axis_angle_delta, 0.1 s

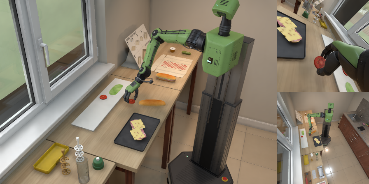R 357 -452 81, 10 -5 -99, 98 -18 11, 47, tips 15 13 124, 23 76 125, 7 75 125, -10 41 62. Base. Camera 1623 718 1281, -63 -55 -55, -67 74 2

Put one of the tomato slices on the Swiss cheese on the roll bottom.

position: 0.9 5.0 0.0; rotation: -0.51 -0.69 -0.52 4.6; gripper: 3.3; thumb: 0.0 0.3 0.0; index: 0.0 -0.2 0.0; middle: 0.0 -0.1 -0.1; ring: 0.0 0.0 0.0
base: 0.0 0.0 0.0
